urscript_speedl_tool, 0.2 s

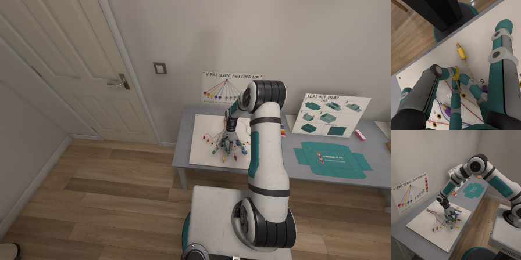R 220 842 437, 0 86 -52, 3 52 86, 10, tips 0 -12 146, 102 -33 139, 9 11 146, -7 10 146, -103 -34 137. Base. Camera 1703, 0 81 58, 100 0 0

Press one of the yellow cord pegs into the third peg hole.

speedl(in_tool([0.086, 0.020, -0.095, -0.54, -0.09, 0.14]), a=5)
rq_move(246)
set_thumb([0.000, 0.034, -0.033])
set_index([-0.016, 0.009, 0.015])
set_middle([-0.018, -0.023, -0.025])
set_ring([0.017, -0.027, -0.027])
set_little([0.013, 0.005, 0.008])
set_base([0.000, 0.000, 0.00])
